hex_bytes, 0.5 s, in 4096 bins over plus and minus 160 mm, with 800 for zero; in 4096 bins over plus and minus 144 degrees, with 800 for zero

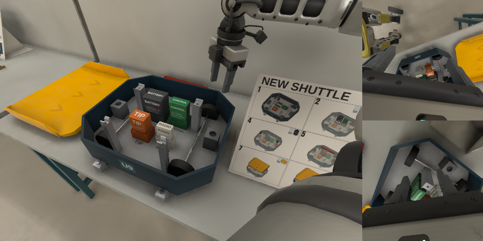R 119 280 446, -4 100 -2, 38 0 -92, 58. L -308 80 128, 0 100 0, -53 0 85, 110. Base. Head -32 45. Camera 485, 0 71 71, 100 0 0

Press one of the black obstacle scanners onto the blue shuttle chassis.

DF18427AF800834980783800800800800800800000800800800800800
